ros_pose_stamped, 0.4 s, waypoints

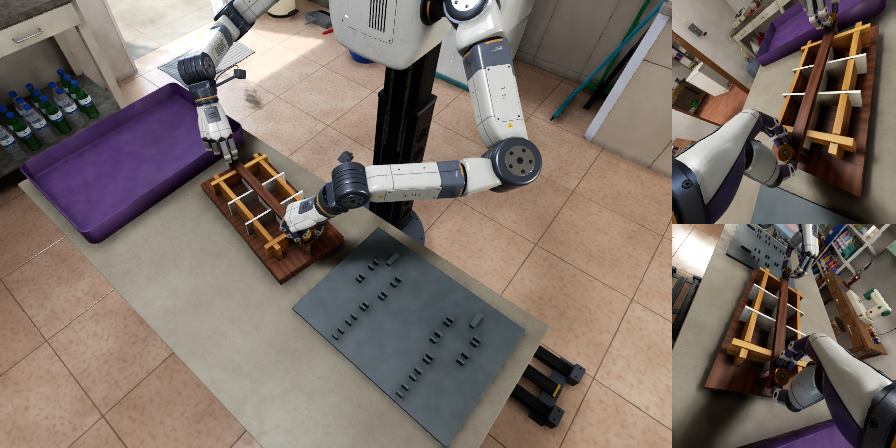R 473 -193 110, 0 -1 -100, 46 89 -1, 31, tips 15 24 124, 24 70 125, 6 71 126, -10 40 66, -21 39 60. L 534 158 110, -1 0 -100, -57 82 0, 28, tips 15 -26 123, 24 -68 125, 6 -69 125, -10 -41 57, -22 -41 52. Base. Camera 907 588 905, -44 -40 -80, -66 75 -1
right_pose: {position: {x: 0.4732, y: -0.1925, z: 0.1096}, orientation: {x: 0.236, y: 0.972, z: -0.004, w: 0.002}}
right_gripper: {position: 0.0315}
right_thumb: {thumb_x: 0.0145, thumb_y: 0.0237, thumb_z: 0.1239}
right_index: {index_x: 0.0241, index_y: 0.0697, index_z: 0.1250}
right_middle: {middle_x: 0.0061, middle_y: 0.0706, middle_z: 0.1255}
right_ring: {ring_x: -0.0098, ring_y: 0.0402, ring_z: 0.0663}
right_little: {little_x: -0.0212, little_y: 0.0388, little_z: 0.0595}
left_pose: {position: {x: 0.5338, y: 0.1580, z: 0.1099}, orientation: {x: 0.298, y: -0.955, z: -0.002, w: 0.003}}
left_gripper: {position: 0.0276}
left_thumb: {thumb_x: 0.0147, thumb_y: -0.0257, thumb_z: 0.1234}
left_index: {index_x: 0.0239, index_y: -0.0678, index_z: 0.1245}
left_middle: {middle_x: 0.0061, middle_y: -0.0689, middle_z: 0.1247}
left_ring: {ring_x: -0.0099, ring_y: -0.0413, ring_z: 0.0571}
left_little: {little_x: -0.0221, little_y: -0.0408, little_z: 0.0519}
base: {forward: 0.0000, left: 0.0000, turn_left: 0.000}

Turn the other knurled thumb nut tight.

right_pose: {position: {x: 0.4732, y: -0.1923, z: 0.1102}, orientation: {x: -0.214, y: 0.977, z: 0.000, w: 0.000}}
right_gripper: {position: 0.0297}
right_thumb: {thumb_x: 0.0145, thumb_y: 0.0247, thumb_z: 0.1249}
right_index: {index_x: 0.0241, index_y: 0.0687, index_z: 0.1260}
right_middle: {middle_x: 0.0061, middle_y: 0.0676, middle_z: 0.1255}
right_ring: {ring_x: -0.0099, ring_y: 0.0400, ring_z: 0.0657}
right_little: {little_x: -0.0210, little_y: 0.0388, little_z: 0.0597}
left_pose: {position: {x: 0.5342, y: 0.1580, z: 0.1097}, orientation: {x: 0.687, y: -0.727, z: 0.002, w: 0.001}}
left_gripper: {position: 0.0280}
left_thumb: {thumb_x: 0.0147, thumb_y: -0.0263, thumb_z: 0.1241}
left_index: {index_x: 0.0239, index_y: -0.0675, index_z: 0.1253}
left_middle: {middle_x: 0.0061, middle_y: -0.0668, middle_z: 0.1255}
left_ring: {ring_x: -0.0098, ring_y: -0.0400, ring_z: 0.0658}
left_little: {little_x: -0.0210, little_y: -0.0394, little_z: 0.0600}
